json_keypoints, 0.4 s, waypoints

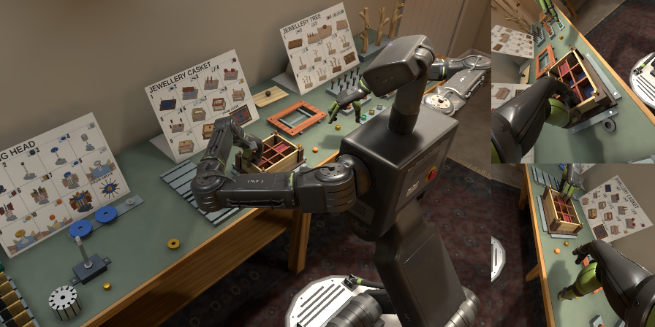R 373 -284 127, 2 1 -100, 65 76 2, 77, tips 15 -4 125, 20 99 126, 4 78 123, -10 40 66, -22 39 59. L 476 86 72, 1 4 -100, -3 100 4, 13, tips 15 -33 124, 23 -61 125, 6 -61 126, -9 -40 66, -21 -39 59. Base. Camera -391 886 1125, 56 -50 -67, -67 -74 -1
{"right": {"points": [370.9, -284.9, 247.4, 341.3, -321.1, 126.7, 404.7, -247.2, 128.3], "thumb": [15.0, -4.1, 125.1], "index": [19.8, 98.9, 126.3], "middle": [4.4, 77.7, 123.4], "ring": [-9.8, 40.5, 66.2], "little": [-21.6, 39.4, 59.3]}, "left": {"points": [475.3, 80.7, 192.0, 475.6, 102.2, 72.8, 476.7, 68.8, 71.4], "thumb": [14.8, -32.5, 124.0], "index": [23.3, -61.0, 125.2], "middle": [6.0, -60.9, 125.8], "ring": [-9.4, -40.3, 65.8], "little": [-21.2, -39.5, 59.2]}, "base": [0.0, 0.0, 0.000]}

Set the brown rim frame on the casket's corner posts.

{"right": {"points": [371.1, -284.7, 247.4, 335.4, -328.0, 126.5, 410.9, -240.0, 128.4], "thumb": [14.9, -12.4, 122.9], "index": [22.8, 106.0, 124.0], "middle": [6.8, 105.9, 125.8], "ring": [-9.8, 40.5, 66.4], "little": [-21.4, 39.4, 59.4]}, "left": {"thumb": [14.7, -32.0, 124.2], "index": [23.8, -61.6, 125.7], "middle": [6.0, -60.7, 125.7], "ring": [-9.4, -40.3, 65.9], "little": [-21.0, -39.5, 59.2]}, "base": [0.0, 0.1, 0.000]}
